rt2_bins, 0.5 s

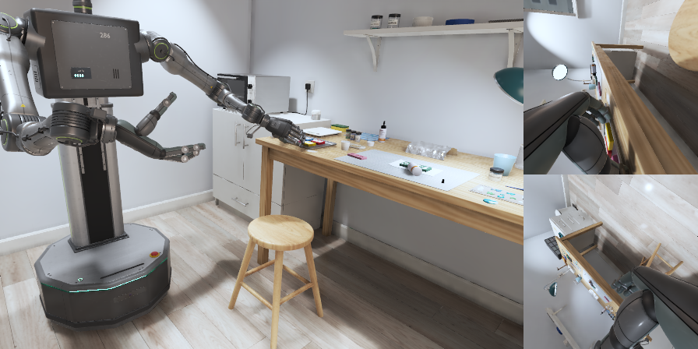R 796 14 989, 3 92 39, 30 37 -88, 114, tips 18 -13 147, 26 125 148, 5 124 149, -15 125 145, -33 123 122. L 432 783 778, 0 81 -59, -100 -4 -6, 90, tips 17 -2 148, 25 -110 149, 5 -110 149, -15 -110 145, -33 -112 128. Camera 1541 -385 1135, -71 63 -31, 65 76 4

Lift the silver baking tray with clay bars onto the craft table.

0 128 128 128 128 128 128 0 128 128 128 128 128 128 128 128 128 128 128 128 128 128 128 128 123 129 128 128 128 29 129 135 128 128 122 128 128 123 128 128 123 128 128 123 126
